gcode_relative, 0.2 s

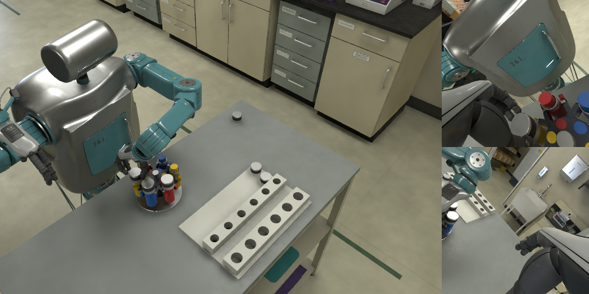R 299 -314 322, 0 0 -100, 100 -1 0, 96, tips 15 -12 123, 21 106 124, 4 106 125. L 378 -82 142, -1 -1 -100, 99 16 -1, 40, tips 16 -20 124, 22 -76 126, 4 -74 125. Base. Camera 1035 -568 1016, -40 59 -70, 83 56 1

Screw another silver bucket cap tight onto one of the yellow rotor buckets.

T2 G91 G1 X0.0 Y0.0 Z0.0 A0.0 B0.0 C0.2 S41.3
T2 M100 (thumb) -1.2 1.3 0.0
T2 M100 (index) -0.9 1.4 0.0
